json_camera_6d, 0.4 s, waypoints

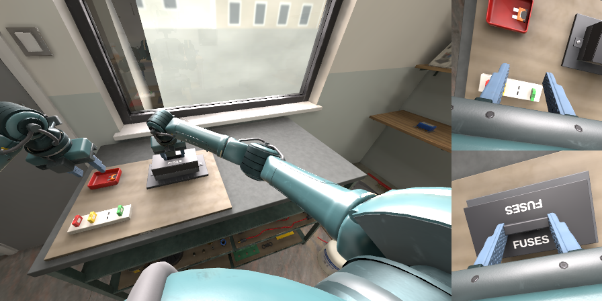R -213 22 619, -12 49 86, 96 -17 23, 59. L -410 60 455, -9 55 83, 96 -19 23, 50. Base. Camera 507, 0 -78 -62
{"right": {"position": [-0.213, 0.022, 0.619], "rotation": [-0.266, -0.851, 0.452, 0.957, -0.175, 0.233], "gripper": 0.059}, "left": {"position": [-0.410, 0.060, 0.455], "rotation": [-0.279, -0.817, 0.505, 0.956, -0.185, 0.228], "gripper": 0.050}, "base": [0.000, 0.000, 0.000]}

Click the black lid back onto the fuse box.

{"right": {"position": [-0.211, 0.020, 0.616], "rotation": [-0.268, -0.843, 0.466, 0.956, -0.175, 0.234], "gripper": 0.049}, "left": {"position": [-0.411, 0.059, 0.456], "rotation": [-0.279, -0.816, 0.506, 0.956, -0.186, 0.228], "gripper": 0.050}, "base": [0.000, 0.000, 0.000]}
